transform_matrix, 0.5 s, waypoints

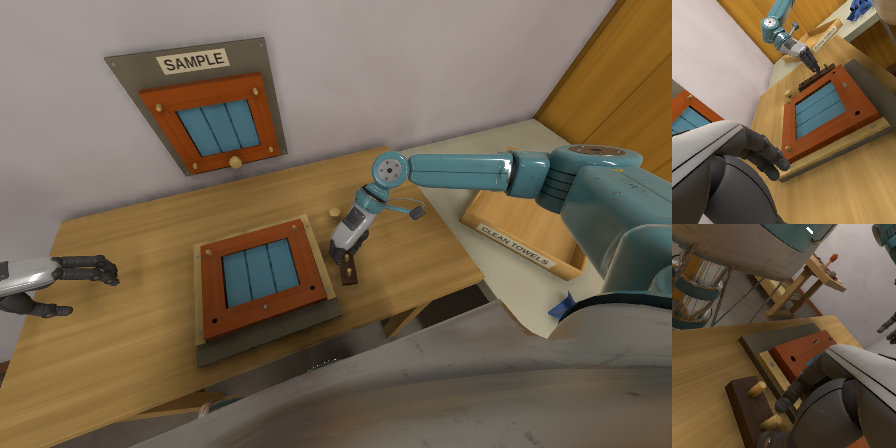R 357 -132 898, -2 6 -100, -35 94 6, 12, tips 15 27 124, 15 66 125, 6 44 74. L 393 339 989, 5 -14 -99, -35 92 -14, 66, tips 15 -6 125, 21 -87 125, 4 -87 125. Base. Camera 119 -24 1402, 54 -19 -82, -33 -94 0
right matrix: -0.938 -0.347 -0.021 0.357 -0.348 0.936 0.059 -0.132 0.000 0.062 -0.998 0.898; gripper: 0.012; thumb: 0.015 0.027 0.124; index: 0.015 0.066 0.125; middle: 0.006 0.044 0.074
left matrix: -0.934 -0.354 0.049 0.393 -0.357 0.924 -0.136 0.339 0.003 -0.144 -0.990 0.989; gripper: 0.066; thumb: 0.015 -0.006 0.125; index: 0.021 -0.087 0.125; middle: 0.004 -0.087 0.125
base: 0.000 0.000 0.000

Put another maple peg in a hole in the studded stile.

right matrix: -0.938 -0.347 -0.021 0.357 -0.348 0.936 0.058 -0.132 -0.001 0.062 -0.998 0.898; gripper: 0.001; thumb: 0.015 0.035 0.124; index: 0.015 0.057 0.125
left matrix: -0.934 -0.354 0.049 0.393 -0.357 0.924 -0.136 0.339 0.003 -0.144 -0.990 0.988; gripper: 0.065; thumb: 0.015 -0.007 0.125; index: 0.021 -0.088 0.125; middle: 0.003 -0.087 0.126
